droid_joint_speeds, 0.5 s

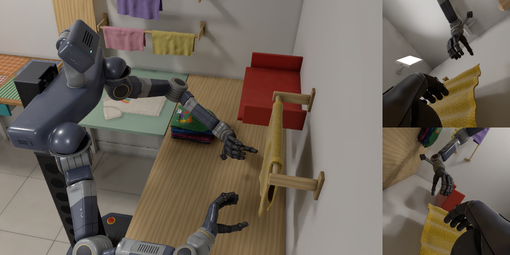R joints 58 58 -55 65 132 -73 -157, 619 -259 1073, 88 47 -10, -46 88 14, 66, tips 15 6 124, 21 87 125, 4 87 125, -13 87 122, -28 90 109. L joints 37 65 -95 66 25 51 -35, 637 22 1060, 84 -49 22, 54 77 -34, 66, tips 15 -6 125, 21 -87 125, 4 -88 125, -12 -88 121, -27 -87 110. Torso joints 561. Base. Camera 591 -945 1982, -13 75 -64, 99 17 0

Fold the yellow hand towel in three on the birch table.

[-0.20, 0.04, 0.17, -0.26, -0.08, -0.16, -0.37, 0.32, 0.000, 0.000, 0.000, 0.000, 0.000, 0.000, 0.000, 0.000, 0.000, 0.000, 0.000, 0.000, 0.000, 0.000, 0.000, -0.08, 0.02, 0.02, -0.16, 0.00, 0.08, 0.05, 0.31, 0.000, 0.000, 0.000, 0.000, 0.000, 0.000, 0.000, 0.000, 0.000, 0.000, 0.000, 0.000, 0.000, 0.000, 0.000, -0.002, 0.000, 0.000, 0.000]
